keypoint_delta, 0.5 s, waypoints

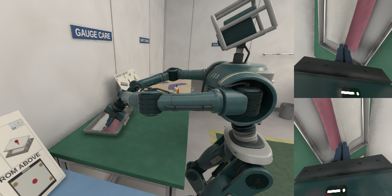R -193 428 976, -51 86 8, -85 -52 13, 2. L -232 425 753, -52 85 7, 84 52 -13, 2. Base. Camera 1324, 0 33 94, 100 1 0

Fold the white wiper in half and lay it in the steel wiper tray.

R507509500521509496527518495 L507510498520508498525516497 B500500500
